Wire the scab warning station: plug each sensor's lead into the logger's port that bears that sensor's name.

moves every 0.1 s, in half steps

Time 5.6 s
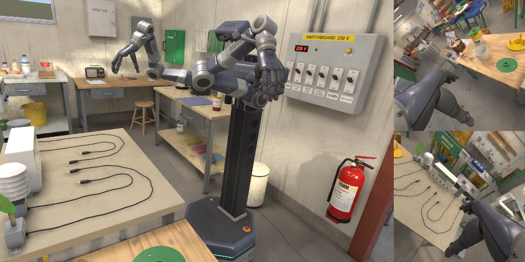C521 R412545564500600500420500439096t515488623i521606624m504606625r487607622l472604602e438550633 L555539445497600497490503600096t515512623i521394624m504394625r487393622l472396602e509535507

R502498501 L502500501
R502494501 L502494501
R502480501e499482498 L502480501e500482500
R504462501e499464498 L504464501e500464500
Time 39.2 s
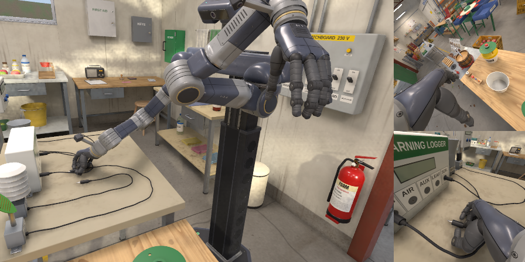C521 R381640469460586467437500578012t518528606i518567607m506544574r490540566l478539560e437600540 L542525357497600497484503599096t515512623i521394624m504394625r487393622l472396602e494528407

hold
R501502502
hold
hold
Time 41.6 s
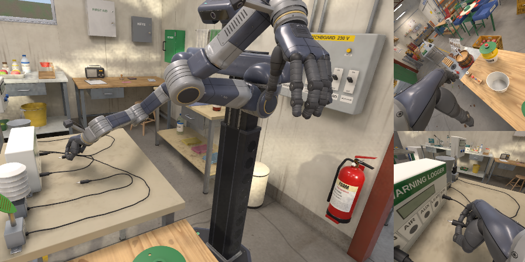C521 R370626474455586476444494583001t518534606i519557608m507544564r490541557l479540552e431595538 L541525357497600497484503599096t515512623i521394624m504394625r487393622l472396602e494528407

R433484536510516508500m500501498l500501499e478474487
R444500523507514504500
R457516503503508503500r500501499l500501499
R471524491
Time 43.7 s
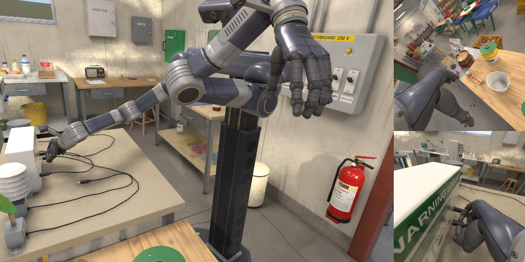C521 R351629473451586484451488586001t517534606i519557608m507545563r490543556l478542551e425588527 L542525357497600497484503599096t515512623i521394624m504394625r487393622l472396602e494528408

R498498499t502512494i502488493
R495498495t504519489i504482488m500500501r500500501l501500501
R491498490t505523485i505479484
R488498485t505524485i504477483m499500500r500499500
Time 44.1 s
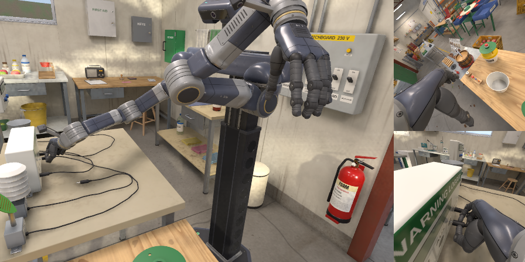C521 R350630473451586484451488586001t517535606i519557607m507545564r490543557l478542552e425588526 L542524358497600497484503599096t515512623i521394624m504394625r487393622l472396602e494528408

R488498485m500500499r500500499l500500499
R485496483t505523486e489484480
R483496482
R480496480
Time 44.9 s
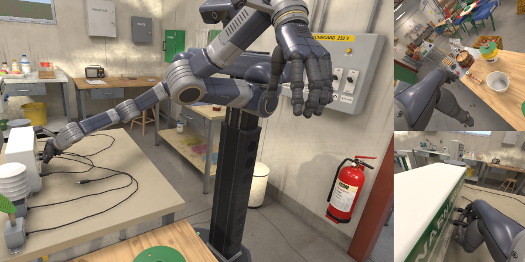C521 R348630471451586484452488587000t515536605i518557608m507545563r490543556l478542551e423586523 L542524358497600497484503599096t515512623i521394624m504394625r487393622l472396602e494528408

R497498497
R500498500
R503498503
hold
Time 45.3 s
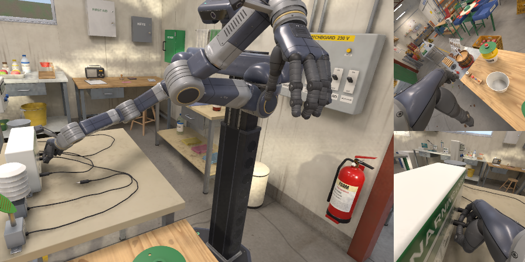C521 R348630471451585484451488586001t516535605i518557608m507545563r490543556l478542551e424587525 L541525357497600497484503599096t515512623i521394624m504394625r487393622l472396602e494528407

Rt505523485i505477484
hold
hold
Rt503518489i504482488
Rt501507497i501493497
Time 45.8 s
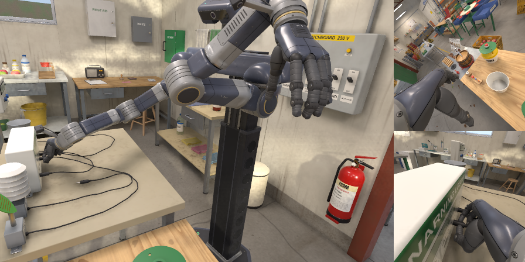C521 R348629472451586484451488586001t516535606i519557608m507545563r490543556l478542551e424587525 L541525357497600497484503599096t515512623i521394624m504394625r487393622l472396602e494528407

Rt500499500i500501500
Rt500498500i500502500
Rt500496500i500503500
Rt500496500i499503500
Rt501492500i499509499m500499505r500498504l500499504
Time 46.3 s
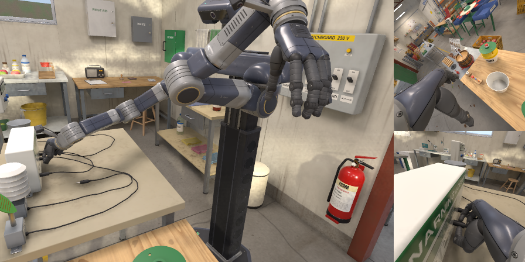C521 R348629471451586484451488586006t516531606i518560608m507545563r490543556l478542551e424587525 L541525357497600497484503599096t515512623i521394624m504394625r487393622l472396602e494528407

Rt501495500i499507499m500499506r500499504l500499503
Rt501498500m500500507r500498507l501498506
Rm500500506l500500503
R503496503i500501501m500500505r500500503l500500503
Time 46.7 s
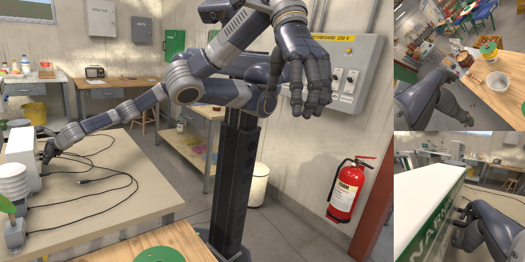C521 R348629471451586483451488586013t517527606i517566607m507544570r490541563l478540556e424587525 L541525357497600497484503599096t515512623i521394624m504394625r487393622l472396602e494528407

R509480502r500500502l500500502
R520464499m500500502r500500502
R541468489498502501500
R564482477496504499500r500500502l501500501e504506493
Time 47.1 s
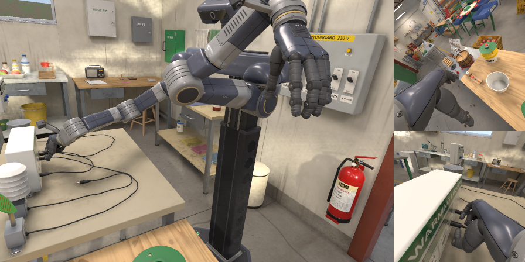C521 R353624471451585483451489587013t517527606i517567608m507544574r490541565l478540558e424587526 L541525357497600497484503599096t515512623i521394624m504394625r487393622l472396602e494528407

R584494465495504497500e510512483
R594500458495504497500e514518474
R600504457495506497500l500499501e516520467
R602504456495506495500e519520464
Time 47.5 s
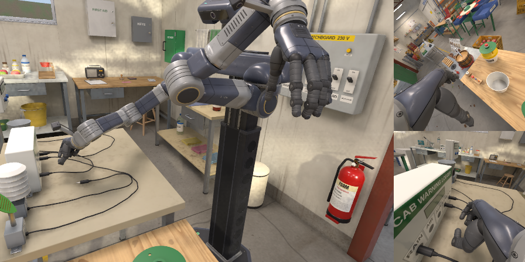C521 R369624463452586482453493588013t517527606i517567608m507544574r490541566l479540559e426591522 L541525357497600497484503599096t515512623i521394624m504394625r487393622l472396602e494528407

R600504457493504496500e521518461
R596510458493504498500e522518459
R588524464495504497500e525520462
R573534470497504497500e527520468
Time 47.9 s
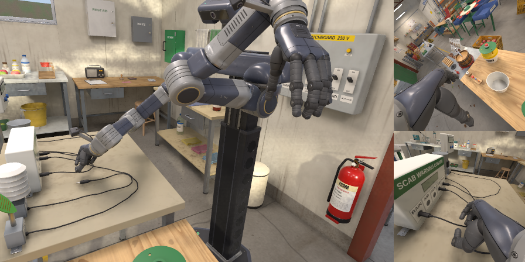C521 R393627453453586479457498590013t517527606i517567608m507544574r490541566l478539560e432595514 L541525357497600497484503599096t515512623i521394624m504394625r487393622l472396602e494528407

R551534480e523516477
R534526487498502499500e515512486
R519516495
R512508499
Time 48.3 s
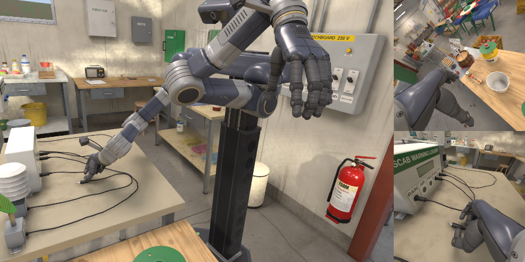C521 R401633449454586479458500591013t517527606i517567608m507544574r490541566l478539560e435598511 L541525357497600497484503599096t515512623i521394624m504394625r487393622l472396602e494528407

R506504500
hold
hold
hold
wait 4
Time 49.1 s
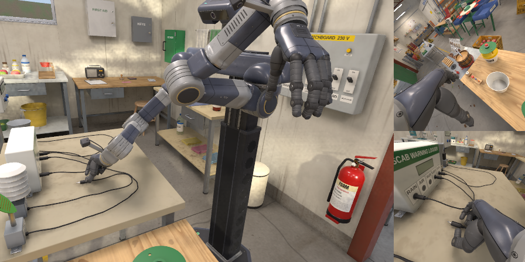C521 R402633449454586479458500591013t517527606i517567608m507544574r490541566l478539560e436598511 L541525357497600497484503599096t515512623i521394624m504394625r487393622l472396602e494528407

R491514506
R484528510
R489528511
R497522505
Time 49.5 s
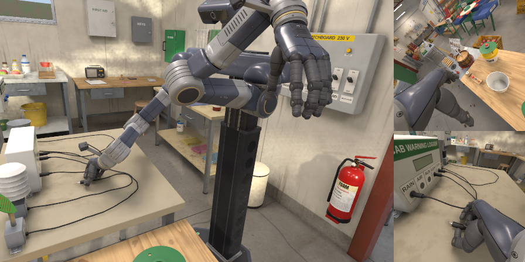C521 R399638450454586479458500591013t517527606i517567608m507544574r490541566l478539560e436599512 L541525357497600497484503599096t515512623i521394624m504394625r487393622l472396602e494528407

R501514502
R501508502
R501504502
R501504502
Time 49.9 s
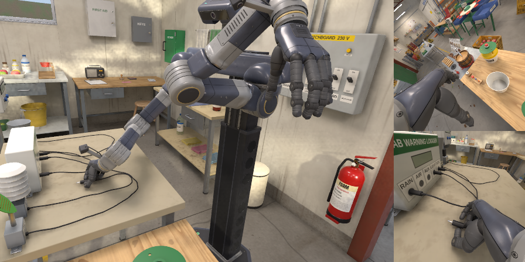C521 R399640450454586479458500591013t517527606i518567608m507544574r490541566l478539560e437600513 L542525357497600497484503599096t515512623i521394624m504394625r487393622l472396602e494528407

hold
Ri500499500
Rt500500501
hold
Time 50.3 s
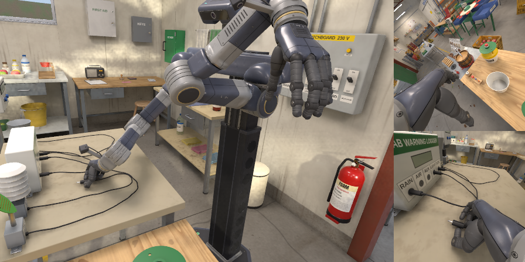C521 R399640450454586479458500591013t517527606i518566608m507544574r490541566l478539560e437600512 L542525357497600497484503599096t515512623i521394624m504394625r487393622l472396602e494528407

hold
Rt500500501i499500500
hold
Rt500505500i500495500
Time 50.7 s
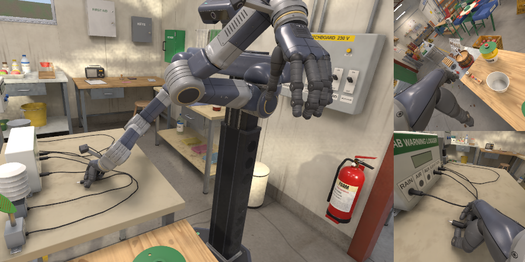C521 R399640450454586479458500591012t517527606i517566608m507544574r490541566l478539560e437600513 L542525357497600497484503599096t515512623i521394624m504394625r487393622l472396602e494528407

hold
hold
Ri501495500
hold
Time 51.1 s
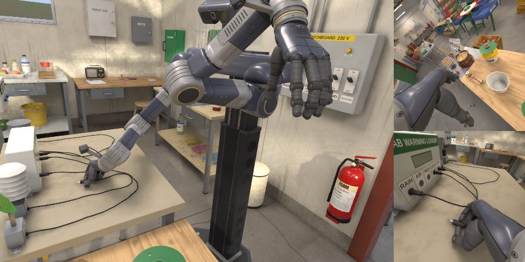C521 R399640450454586479458500591005t518532606i518561607m507544574r490541566l478539560e437600513 L542525357497600497484503599096t515512623i521394624m504394625r487393622l472396602e494528407

Rt499497500i500496500
Ri500496500
Rt500499500i499500500
R502502501t500505499i500497498m500500499r500500498l500500499
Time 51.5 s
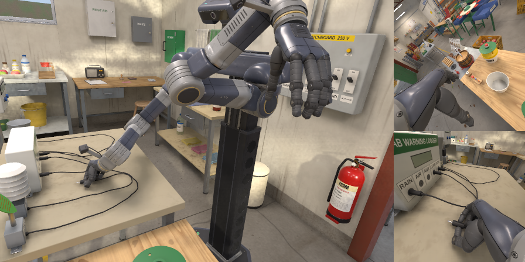C521 R399640451454586479458500591005t518530606i518557607m507544574r490541566l478539560e437600513 L541525357497600497484503599096t515512623i521394624m504394625r487393622l472396602e494528407

Rt501510497i502493496m500500497r500500497l501500497
Rt501513495i502490494
Rt501512495i502489495m500500497r500500497l501501497
R499486502m500500497r500500497l501501497
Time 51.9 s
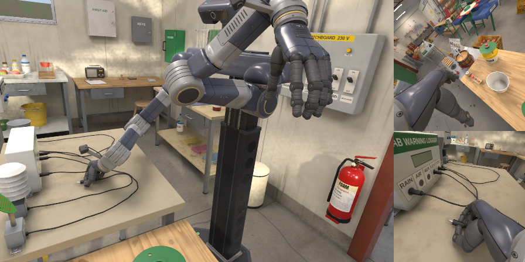C521 R399640450454586479458500591001t518534605i519556607m507544571r490541563l479539556e437600513 L542525357497600497484503599096t515512623i521394624m504394625r487393622l472396602e494528407

R493462504498498499500m500500497
R481444507495498497500t501509496i502491495m500500497r500500497l500500498e478480510
R472438510493498498500t500505498i501494497m500500497l500500498e473476514
R455446516490496494500t500504498i501495498m500500497r500500497l500500498e474480526
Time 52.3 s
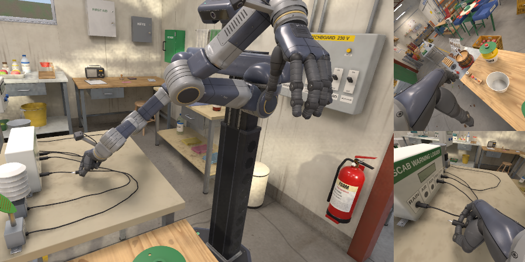C521 R394629451456586474457504590001t518534606i519557608m507544567r490540559l479540553e433597515 L541525357497600497484503599096t515512623i521394624m504394625r487393622l472396602e494528407

R431462529485492490500m500500497r500501497l500501498e477486545
R412474536480490489500m500500497e482488557
R410482536481492491500i501494497m500501498l500501499e487490553
R424496525483494492500t500505497i501494496m500501498r499501499l500501499e490490534
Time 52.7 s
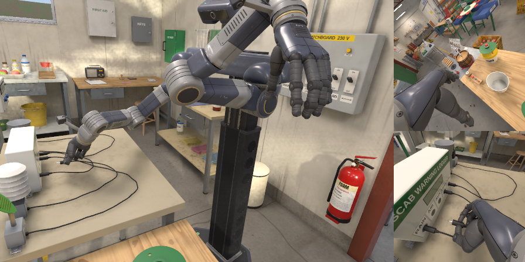C521 R376624458465585461453520586001t518534606i519557608m507545563r490541557l479541552e429594525 L541524357497600497484503599096t515512623i521394624m504394625r487393622l472396602e494528407

R444516507490496494500t500506497i501492495
R461524494496498499500t500505497i501494496r499501499
R474524486t500506497i501493496r500501499
R482516488498500501500t501507496i502492495
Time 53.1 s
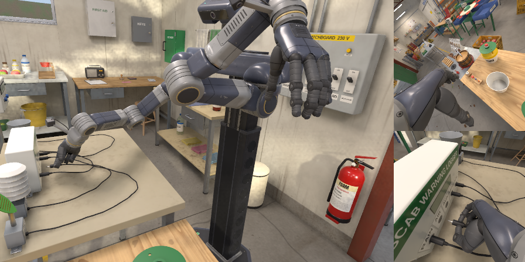C521 R368629456467584458452523584001t518534606i519557608m507545562r490542556l478541551e429593526 L541525357497600497484503599096t515512623i521394624m504394625r487393622l472396602e494528407

R488506493t501504498i501494497
R493500498500500500500
Rt500504498
hold
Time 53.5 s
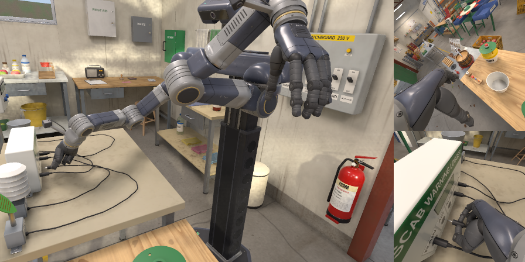C521 R366630455467584457452524584002t518534606i518557608m507545562r490543556l478541551e428593524 L541525357497600497484503599096t515512623i521394624m504394625r487393622l472396602e494528407

R502498499
hold
hold
hold
R497500497499498502500
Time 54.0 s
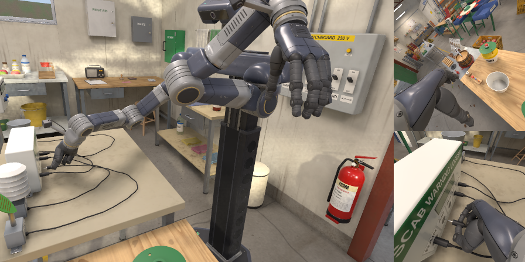C521 R366630455467584457452524584002t518534606i518557608m507545562r490543556l478541551e428593524 L541525357497600497484503599096t515512623i521394624m504394625r487393622l472396602e494528407

R492500494499496502500
R492500494
R492498494
R492498494
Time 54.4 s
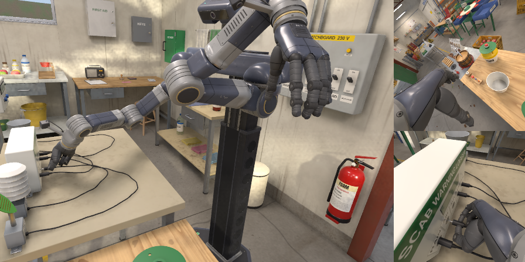C521 R364630453467584456450524583002t518534606i518557608m507545562r490543556l478541551e428592523 L541525357497600497484503599096t515512623i521394624m504394625r487393622l472396602e494528407

R490498494
hold
R498498499
Rt501506498i501492496
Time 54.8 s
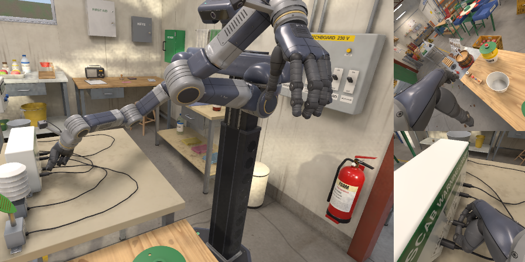C521 R363630453467584456450524583001t517534606i518557608m507545562r490543556l478541551e427591522 L542525357497600497484503599096t515512623i521394624m504394625r487393622l472396602e494528407

Rt502507497i502491495
Rt502510495i503488493m500500501
R497498495t503517490i504482488r500500501l500500501
R492498492t504522486i505479484
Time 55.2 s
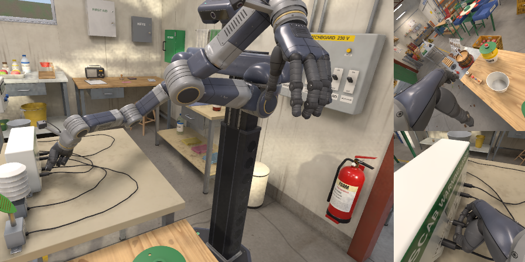C521 R363630452467584456450524583001t518535605i519557608m507545563r490542556l478542551e427591521 L541525357497600497484503599096t515512623i521394624m504394625r487393622l472396602e494528407

R489496490
R486496487t504523485i506477483r500501499
R483496484t504523486l500500499
R483496484m500500499
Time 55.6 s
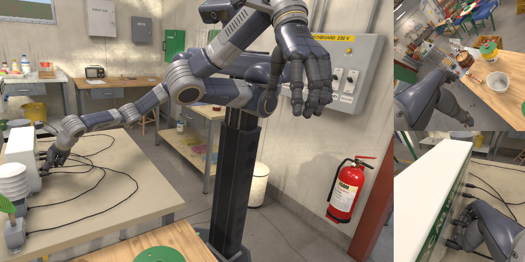C521 R361630451467584457451524584001t517535605i518557608m507545563r490543556l478542551e426590519 L542524358497600497484503599096t515512623i521394624m504394625r487393622l472396602e494528408

R485498483
R483498482
hold
R486498487
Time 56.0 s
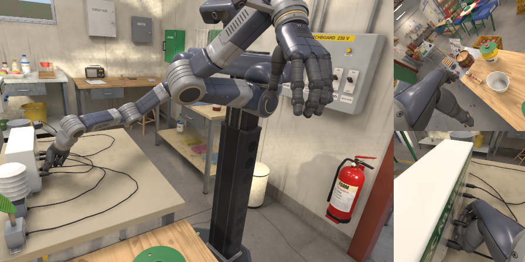C521 R361630451467584457451524584000t515536605i518557608m507545562r490543556l478542551e426589518 L542524358497600497484503599096t515512623i521394624m504394625r487393622l472396602e494528408

R492498492e494492502
R495500497
R500500500
R502500501
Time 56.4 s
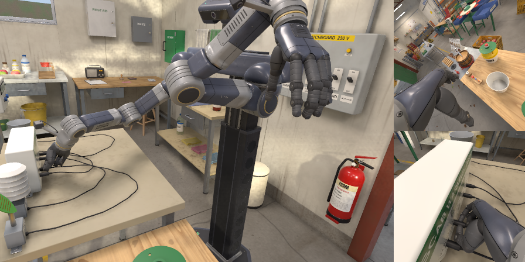C521 R361630451467584456450524583001t516535605i518557608m507545562r490543556l478542551e426589519 L541525357497600497484503599096t515512623i521394624m504394625r487393622l472396602e494528407

R502500501
hold
Rt504523485i505477483
hold
Rt503518489i504482488
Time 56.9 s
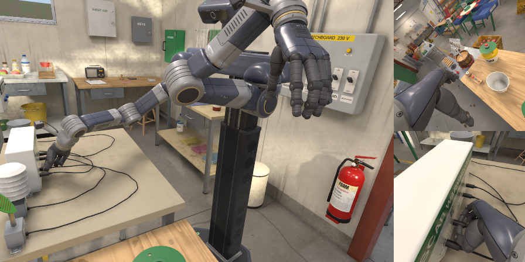C521 R361630451467584456450524583001t517535605i519557608m507545562r490543556l478542551e426589520 L541525357497600497484503599096t515512623i521394624m504394625r487393622l472396602e494528407

Rt501506497i501493497
Rt500499500i499500500
Rt500498500i500502500
Rt500496500i500503499
Rt500495500i500503499
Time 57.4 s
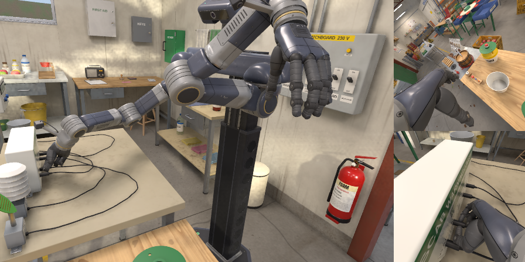C521 R361630451467584456450524583005t516532605i518560608m507545562r490543556l478542551e426589520 L541525357497600497484503599096t515512623i521394624m504394625r487393622l472396602e494528407

Rt500492501i499508500m500499505r500498503l501499504
Rt501495501m500499506r500499503l501499503
Ri499504500m499501507r500498507l501498506
Rm499500506r500499504l500499503
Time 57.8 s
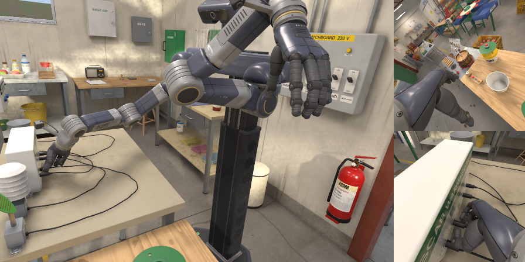C521 R361630451467584456450524583013t518527606i517567608m506545569r490541561l478540556e426589520 L541525357497600497484503599096t515512623i521394624m504394625r487393622l472396602e494528407

R502496501m500500505l500500503
R504478507t500499501m500499504r500500502l500500502
R510458516501500502500m500500502
R523446523503500505500t500501500m500500501r500500502
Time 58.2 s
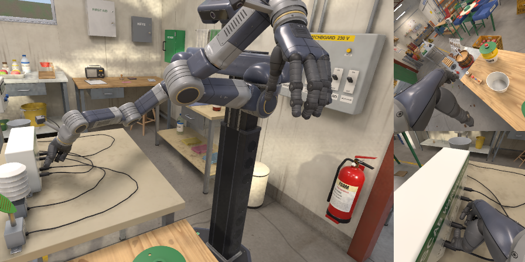C521 R362624453466583456450523583014t518526607i517567608m506544574r490541564l478539558e426589522 L541525357497600497484503599096t515512623i521394624m504394625r487393622l472396602e494528407

R538442525508500508500r500500502l501500501
R551436528512500513500e495494520
R562432529514500515500e493492519
R564430530515500517500r500499501l500500501e493492514
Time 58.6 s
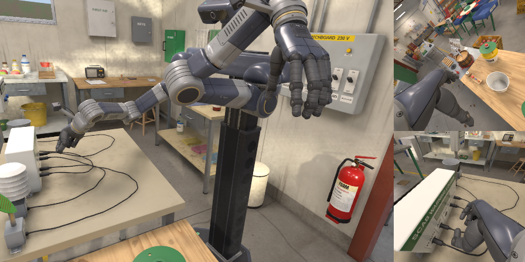C521 R373610459458583464448511585013t518527607i517567608m506544574r490541565l479539559e425589526 L541525357497600497484503599096t515512623i521394624m504394625r487393622l472396602e494528407

R560434530512500515500e494490508
R547448521509500512500e489484505
R532462512506498509500e459430515
R519480509505500505500e453414519
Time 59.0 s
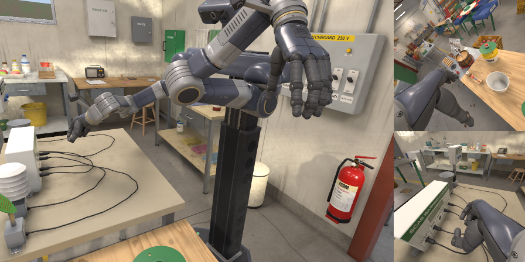C521 R382600463451581469447501584012t518528606i517567608m506544574r490540566l479539560e421582529 L541525357497600497484503599096t515512623i521394624m504394625r487393622l472396602e494528407

R507492511e475448509
hold
hold
hold
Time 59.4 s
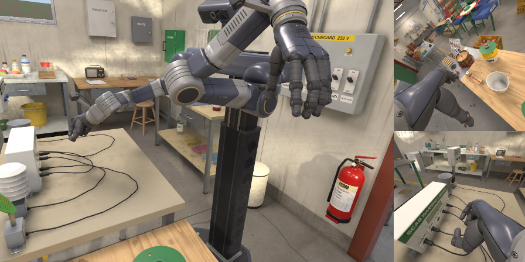C521 R382600464451582470447500585012t518528606i517567608m506544574r490540566l479539560e418576531 L541525357497600497484503599096t515512623i521394624m504394625r487393622l472396602e494528407

hold
hold
hold
hold
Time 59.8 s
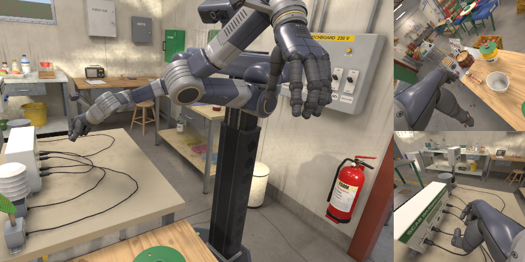C521 R382600464451582470447500585012t518528606i517567608m506544574r490540566l479539560e418575531 L541525357497600497484503599096t515512623i521394624m504394625r487393622l472396602e494528407

hold
hold
hold
hold
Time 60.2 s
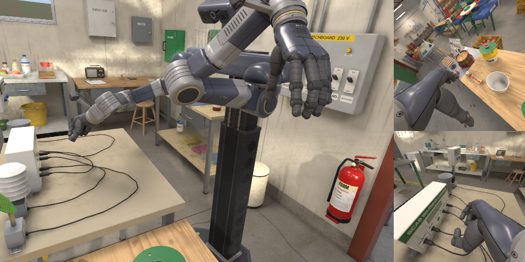C521 R382600464451582470447500585012t518528606i517567608m506544574r490540566l479539560e418575531 L541525357497600497484503599096t515512623i521394624m504394625r487393622l472396602e494528407

done
